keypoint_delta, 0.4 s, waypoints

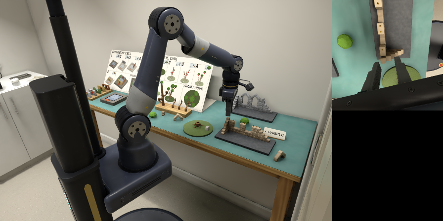R 253 482 889, 1 100 0, -43 0 -90, 30. Base. Camera 598, -3 46 89, 100 7 0

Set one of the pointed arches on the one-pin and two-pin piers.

R366510590485500503512499494 B500500500
